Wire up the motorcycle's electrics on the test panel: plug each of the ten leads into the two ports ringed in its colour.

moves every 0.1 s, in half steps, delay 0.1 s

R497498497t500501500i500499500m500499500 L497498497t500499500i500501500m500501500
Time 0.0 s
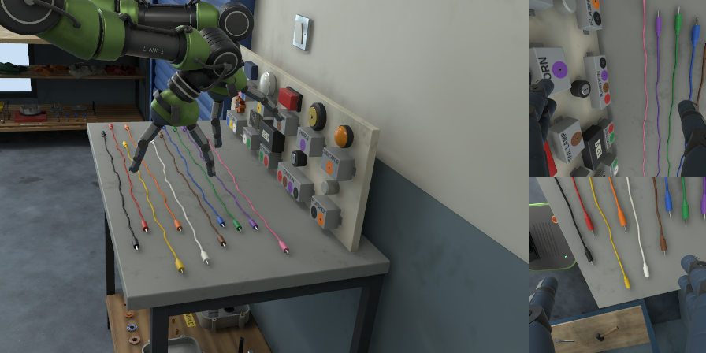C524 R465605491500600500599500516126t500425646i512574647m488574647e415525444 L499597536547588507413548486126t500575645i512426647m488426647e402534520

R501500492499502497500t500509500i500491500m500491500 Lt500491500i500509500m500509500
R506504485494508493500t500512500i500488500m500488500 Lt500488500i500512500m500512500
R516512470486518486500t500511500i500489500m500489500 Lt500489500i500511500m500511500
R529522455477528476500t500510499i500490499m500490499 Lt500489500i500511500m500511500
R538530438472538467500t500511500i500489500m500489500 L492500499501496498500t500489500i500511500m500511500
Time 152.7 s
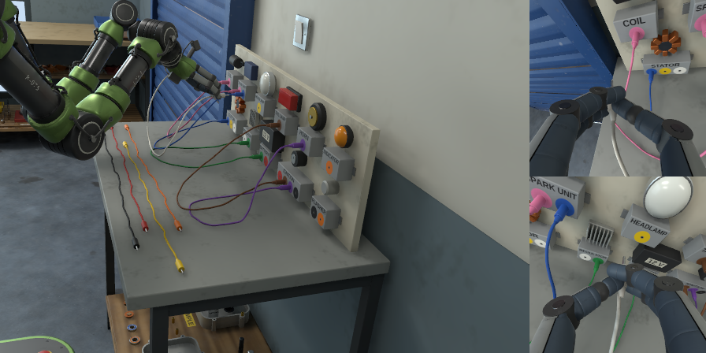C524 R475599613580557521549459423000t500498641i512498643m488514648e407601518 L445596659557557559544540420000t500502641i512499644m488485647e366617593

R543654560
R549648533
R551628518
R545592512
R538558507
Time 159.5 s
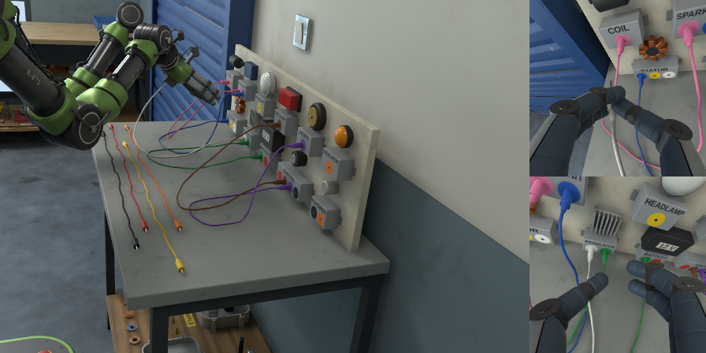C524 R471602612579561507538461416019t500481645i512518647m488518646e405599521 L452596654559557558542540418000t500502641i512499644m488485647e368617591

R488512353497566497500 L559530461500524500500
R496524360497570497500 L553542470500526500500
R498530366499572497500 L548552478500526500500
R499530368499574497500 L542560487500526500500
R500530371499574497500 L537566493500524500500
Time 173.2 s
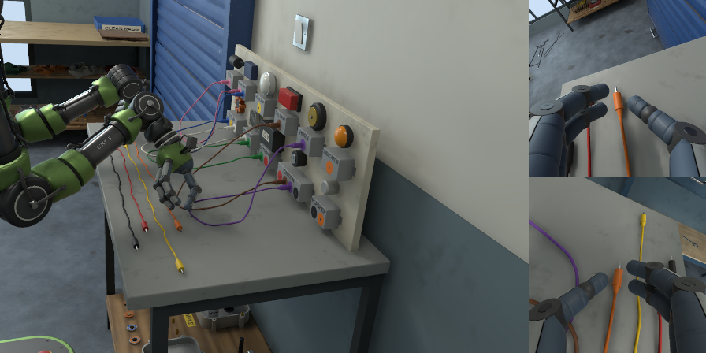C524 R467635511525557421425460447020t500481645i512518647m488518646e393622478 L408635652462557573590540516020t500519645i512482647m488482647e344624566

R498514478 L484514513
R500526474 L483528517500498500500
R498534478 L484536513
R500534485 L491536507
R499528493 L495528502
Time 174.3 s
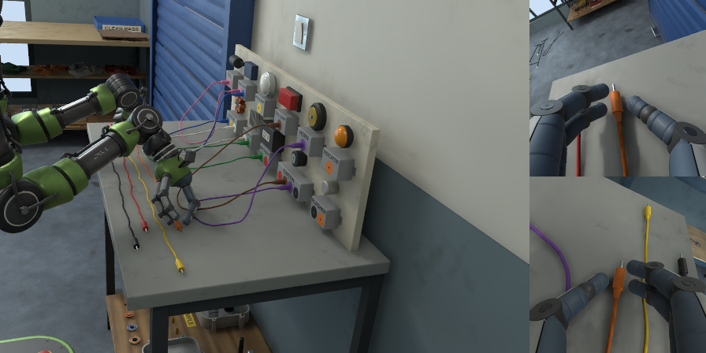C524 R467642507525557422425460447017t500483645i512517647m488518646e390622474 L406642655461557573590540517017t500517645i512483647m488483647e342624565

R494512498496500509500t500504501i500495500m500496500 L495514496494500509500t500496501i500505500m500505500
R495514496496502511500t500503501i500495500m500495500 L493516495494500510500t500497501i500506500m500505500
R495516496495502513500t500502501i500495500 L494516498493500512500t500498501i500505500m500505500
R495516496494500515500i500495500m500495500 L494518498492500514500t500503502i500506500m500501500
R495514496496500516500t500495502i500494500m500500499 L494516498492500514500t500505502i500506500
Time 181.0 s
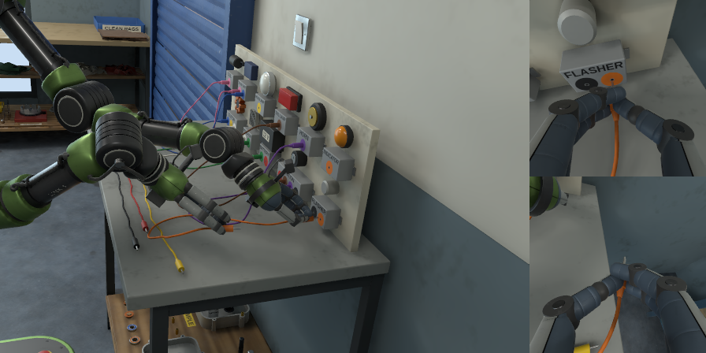C524 R491619463582557493521460411000t500497642i512501644m488514647e375623463 L534633505578557525516521403000t500504641i512499643m488487647e407594540

L499498502499498502500
L499498502498496506500
L502498501496496509500
L502498501496496509500
L506498502497496507500
L507496505
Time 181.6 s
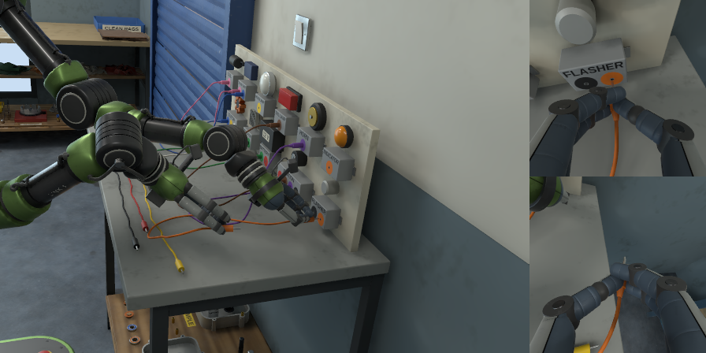C524 R491619463582557493521460411000t500497642i512501644m488514647e375623463 L534634505575561526517520403000t500504641i512499643m488487647e409592540

L509496506
L507498505
hold
L501498503
hold
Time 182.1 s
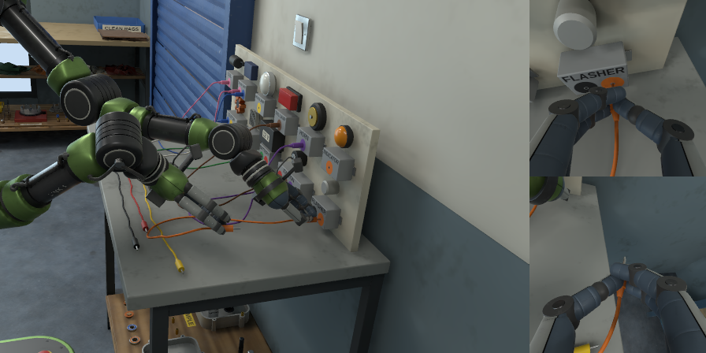C524 R491619463582557493521460411000t500497642i512501644m488514647e375623463 L536633506574562526518519404000t500504642i512499643m488487647e411589539

hold
L503498503
L506498507
L510498508t500488494i500507497m500518493
L511498511t500485492i500510495m500520491
L512498509t500482489i500512493m500523489
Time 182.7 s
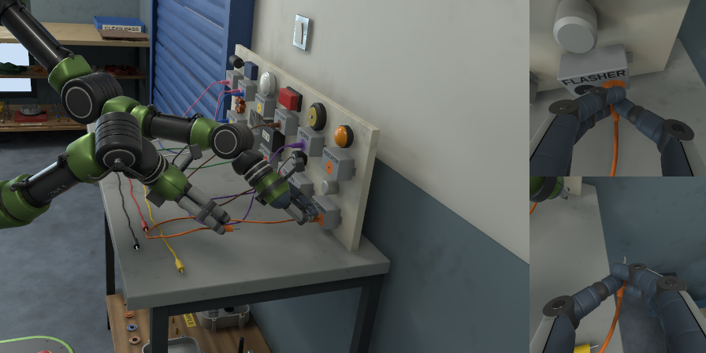C524 R491619463582557493521460411000t500497642i512501644m488514647e375623463 L537634506574562526518519404000t500504641i512500643m488487647e412588539

L513496512t500479487i500515491m500526487
L514496512t500476484i500517489m500529485
L516496513t500474481i500518488m500531483
L514498512
hold
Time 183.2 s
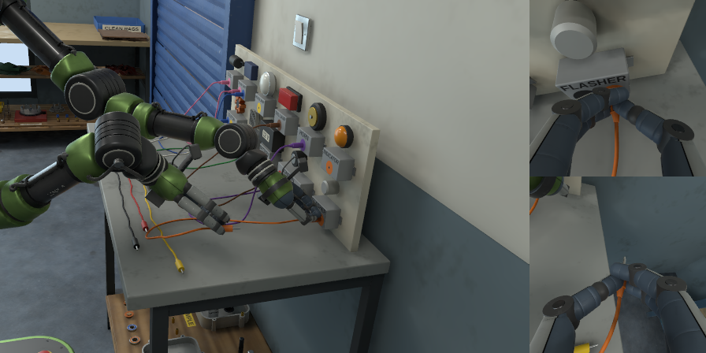C524 R490618463582557493521460411000t500497642i512501644m488514647e375623463 L539634507574562526517519403000t500503641i512503642m488488647e414586539

hold
hold
hold
L500496506
L493496501
L492496499
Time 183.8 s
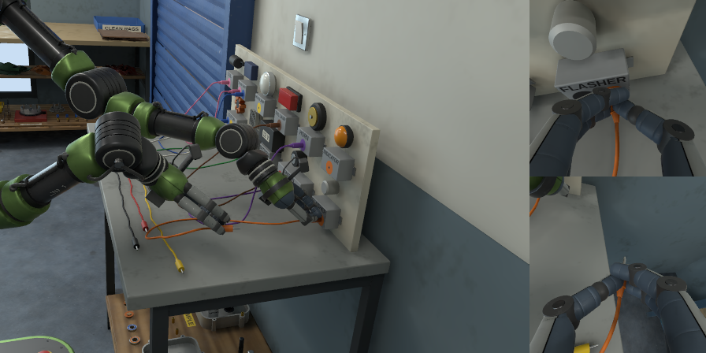C524 R491619463582557493521460411000t500497642i512501644m488514647e375623463 L539634507574562526518519403000t500503641i512503642m488488647e414586539

hold
L497496501
L500496504
L502496505
hold
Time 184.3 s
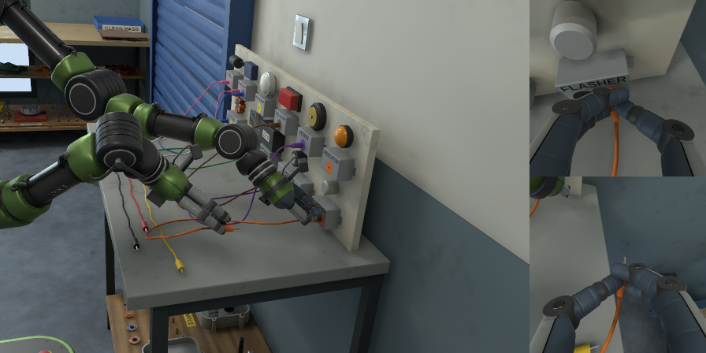C524 R491619463582557494521460411000t500497642i512501644m488514647e375623463 L539634507574562526518519403000t500503641i512503642m488488647e414586539

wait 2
L501496503t500479487i500513492m500524489
L499494502t500493496i500505497m500509497
L490484498t500501500i500499500m500499500
L476470495t500502500i500498500m500498500
L449438488t500503500i500498499m500496500
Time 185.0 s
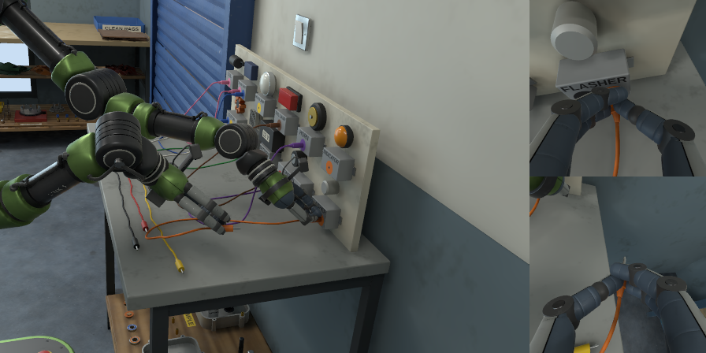C524 R491619463582557493521460411000t500497642i512501644m488514647e375623463 L539633507574562526518519404000t500504641i512501643m488487647e414586539

R497496501 L422408484t500508502i500490501m500493500
R500494506 L402378487t500510503i500486502m500496500
R506490513501498498500 L389362497t500510503i500486503
R517484528 L377364516500498500500t500507502i500491502
R527478541500494500500 L369380538502494501500t500505502i500495502
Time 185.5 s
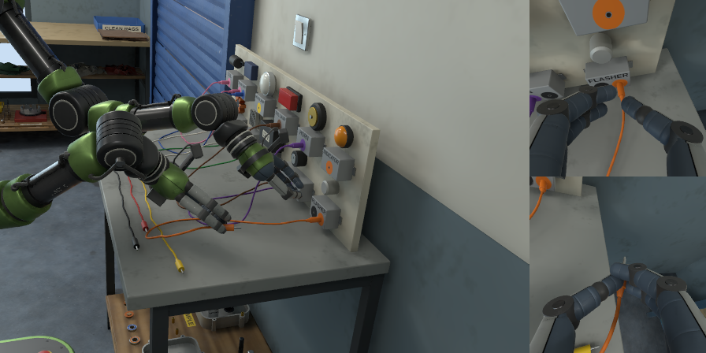C524 R491618464582557494521460411000t500497642i512501644m488514647e376623463 L525615504574562526517519403012t500514644i512488645m488482647e403597540

R536472551500490500500 L362416570502484501500i500497501
R540468557500486500500 L363456596503474503500
R541466559500482500500 L368492615504462506500
R539466559500480500500 L376514623506452507500i500499500
R539466559500478500500 L384526624506442507500
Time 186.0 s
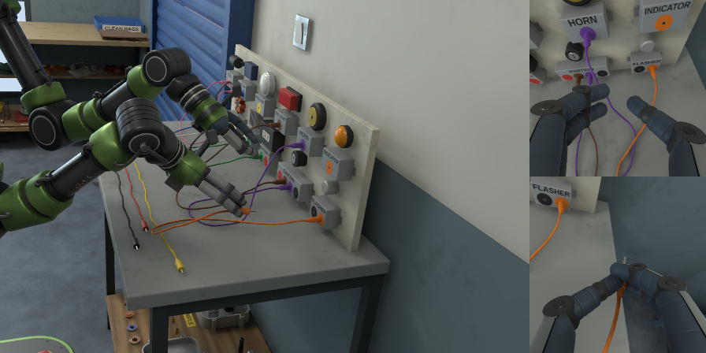C524 R498613473582557499527460412000t500497642i512501644m488514647e386623462 L499600518570562534528520406019t500519646i512483646m488482647e389609545

R539466559501476498500 L392532620507436509500
R542468558501476498500 L396532616507434509500
R542468558500476500500 L401532613507432509500
R542468558500478500500 L402530611508430507500
R543468558500480500500 L404530610508428507500
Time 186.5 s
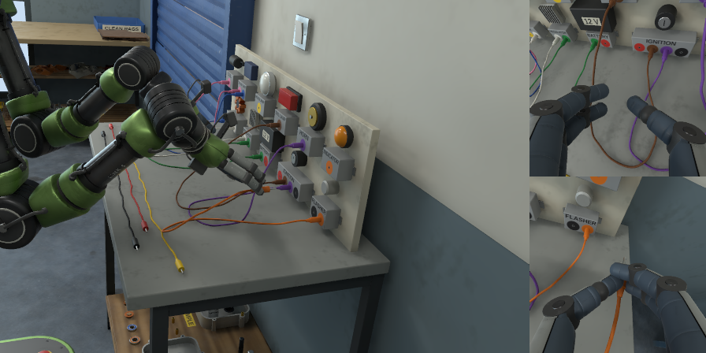C524 R508606486581557514541460418000t500497642i512501644m488514647e404621463 L475606544544564563564527428019t500519646i512482646m488482647e375617551

R545468561500482500500 L404530610509428510500
R549470561500486500500 L406530611509428510500
R552476558 L405532615507430509500
R558482555t500510495m500484494 L401532618508432507500
R561492546501498498500 L397534623508436507500
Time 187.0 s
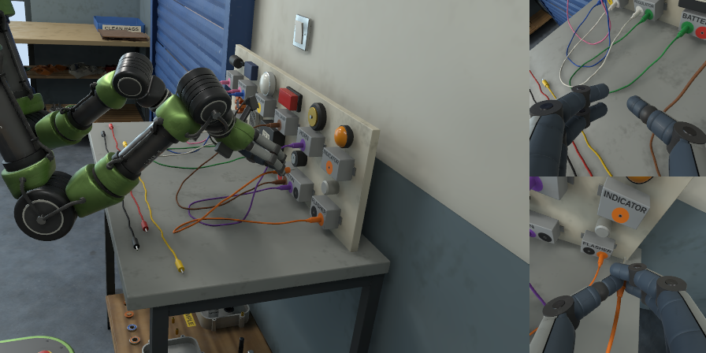C524 R517601497579557521549460423000t500497642i512501644m488514647e415617465 L458612565509562578587534463019t500519646i512482646m488482647e371619555

R564502539 L392534625508440507500
R559508530 L388538630506446507500
R551508525 L385544633506454507500
R536506517 L385554631505466504500
R523504512 L389564626503478503500
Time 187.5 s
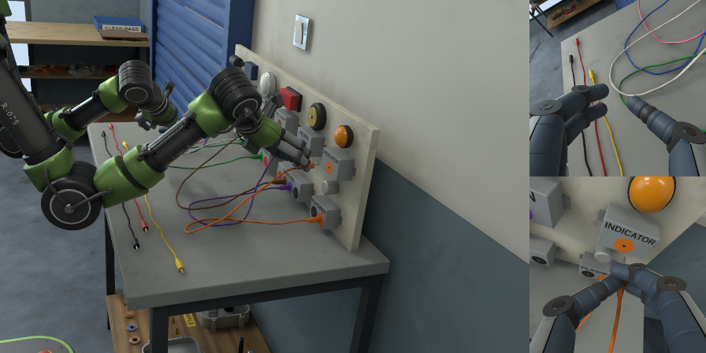C524 R531602505579557522550460423000t500497642i512501644m488514647e425612469 L434620593472558577592539504019t500519646i512482646m488482647e356623564

L401568607
L418564586
R500500500 L441552561
L460538540
L478522522
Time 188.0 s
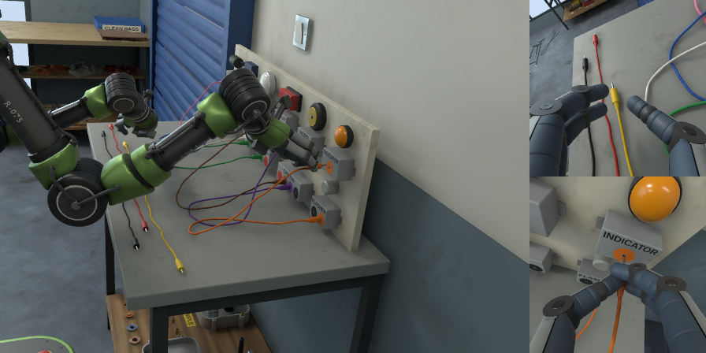C524 R533602506580556522550460423000t500497642i512501644m488514647e426612469 L417633612466557575591540511019t500519646i512482646m488482647e338623565

hold
hold
L497500501
hold
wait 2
R499500502498502506500
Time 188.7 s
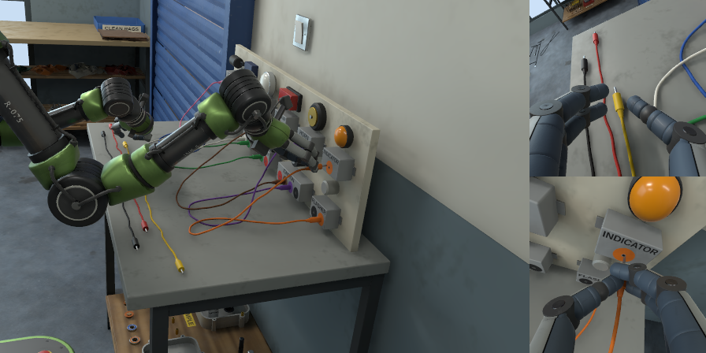C524 R533603506580556522550460423000t500497642i512501644m488514647e426612469 L415635614466557575591540511019t500519646i512482646m488482647e336623565

R501500503496504509500
R502498505495506513500
R504496506495506513500
R507496505 L498498499500498500500
R509498504498504506500
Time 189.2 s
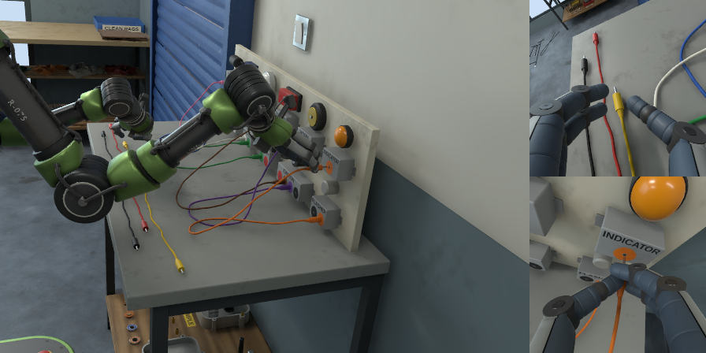C524 R534603507576562519550462422000t500497642i512501644m488514647e430610471 L415635614466557575591540511019t500519646i512482646m488482647e336623565

R509498504
R507498503
R506498502
R502498501
hold
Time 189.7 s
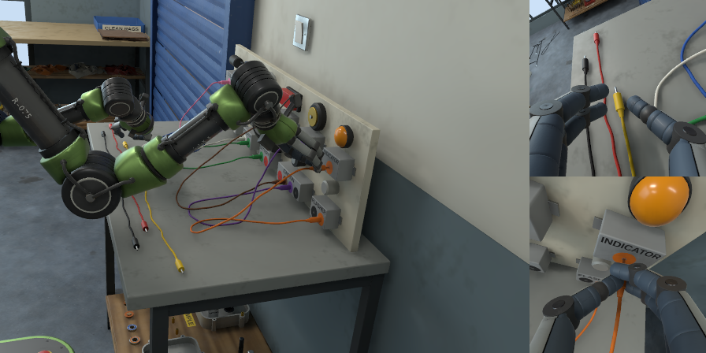C524 R535603507575564517550462422000t500497642i512501644m488514647e432608471 L415635614466557575591540511019t500519646i512482646m488482647e337623565

Rt500511495i500492496m500482493
Rt500511494
Rt500515492i500489494m500479491
R502498501t500519488i500485492m500475488
R506498502t500522485i500483490m500472486
R509498504t500525482i500481488m500470484
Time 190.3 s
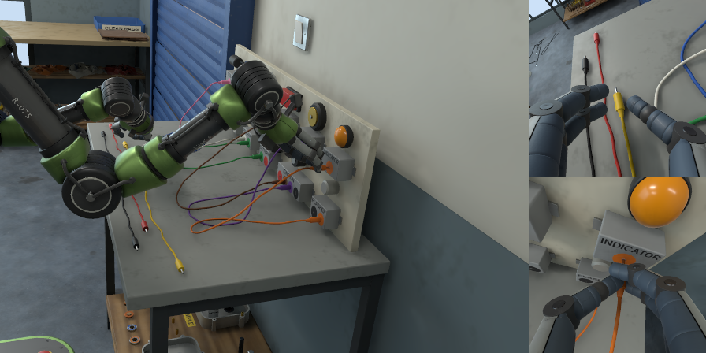C524 R536603507575564517550462422000t500497642i512500643m488513648e432608471 L415635614466557575591540511019t500519646i512482646m488482647e337623565

R513498505t500526481i500481487m500468483
R514498503
R516498504t500526481
R517498505m500468482
R519500506
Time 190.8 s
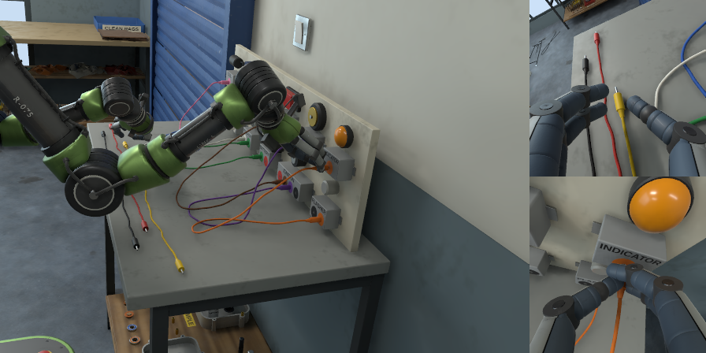C524 R537603508575564517550462422000t500498641i512497643m488513647e433607472 L415634614466557575591540511019t500519646i512482646m488482647e337623565

R517500505
hold
hold
hold
R504500500
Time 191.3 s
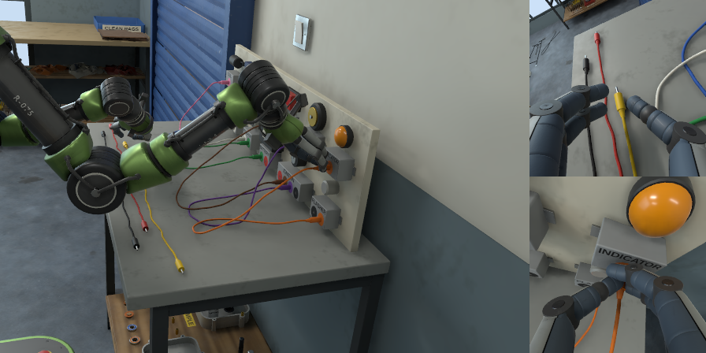C524 R538603508575564517550462422000t500497641i512497643m488513647e434607472 L415634614466557575591540511019t500519646i512482646m488482647e337623565

R494500498
R493500497
R493500497
R496498499
R502498501
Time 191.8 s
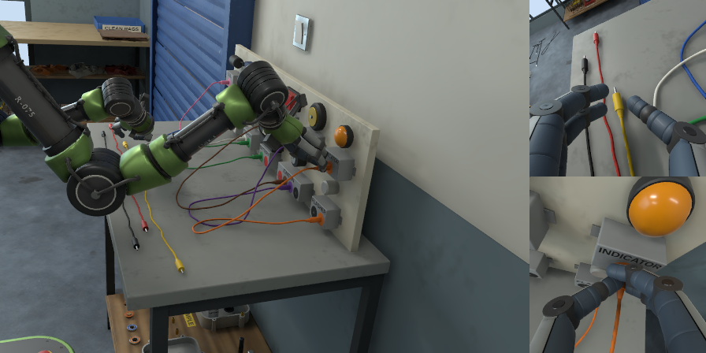C524 R538603508575563517550462422000t500498641i512497643m488513647e433607472 L416635614466557575591540511019t500519646i512482646m488482647e337623565

R504498501
Rt500523485i500486491m500472486
Rt500521487i500487492m500473487
Rt500524484i500485490m500471485
Rt500527480i500482487m500468482
hold
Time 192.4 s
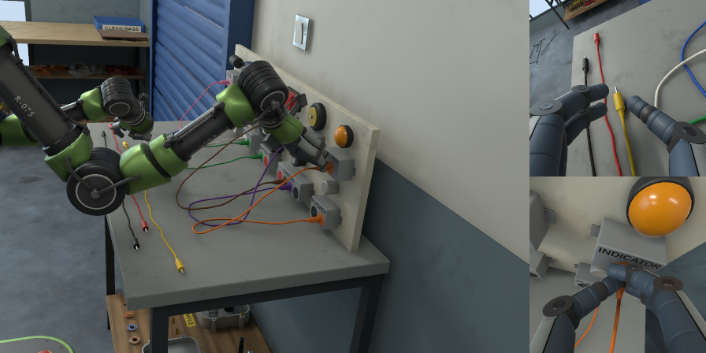C524 R538603508575564517550462422000t500497641i512497642m488513647e434607472 L415635614466557575591540511019t500519646i512482646m488482647e337623565

Rt500515491i500491494m500483493
R500500500t500499500i500500501m500499500
R494494498t500498500i500502500m500501500
R483482495t500497500i500502499m500503500
R455468484t500496500i500503499m500504499
R416452467t500491502i500512501m500507500
R382458451498508499500t500489504i500514503m500504500
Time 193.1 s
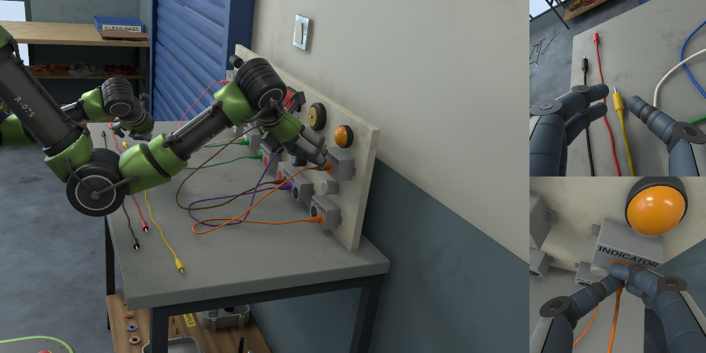C524 R536601508575564517550462422000t500495641i512501643m488516647e433608472 L416635614466557575591540511019t500519646i512482646m488482647e337623565

R360478440499524497500t500490504i500513503m500501500
R361504438499542497500t500493502i500508502
R378526445499560497500t500496501m500498500
R399536451499572497500i500503501
R418542458497578497500
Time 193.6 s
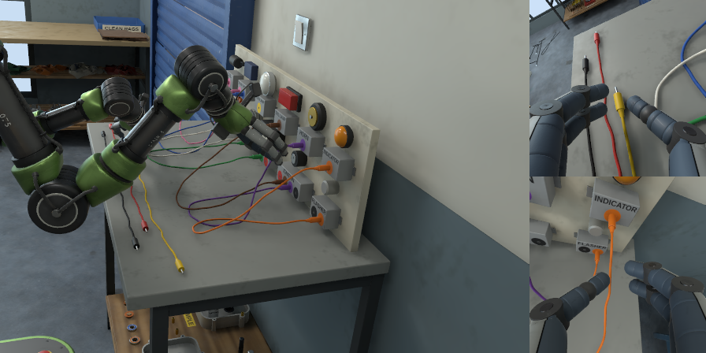C524 R510599496578562499530461413018t500482645i512516646m488518647e410619469 L415634614466557575591540511019t500519646i512482646m488482647e337623565

R429544463498580495500t500499500i500501500
R434544465498580495500
R439544465498580495500
R441544464498580495500
R441546464496580494500
